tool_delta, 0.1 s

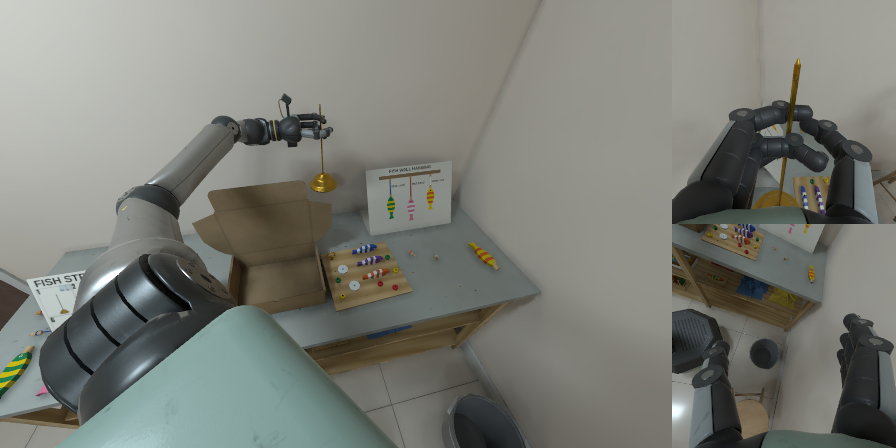R 588 348 -112, -11 65 75, 83 -35 43, 126, tips 0 -75 145, 23 74 147, 0 74 147, -23 74 147. L -27 269 719, 98 0 20, 20 0 -98, 0, tips 0 27 139, 23 17 124, 0 25 92, -23 17 124. Base. Head 41 44. Camera 779, 0 69 72, 100 0 0

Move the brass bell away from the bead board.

R498501500500500500500 L502501502500499500501t500500500i500506493m500495512r500506493 B537468506
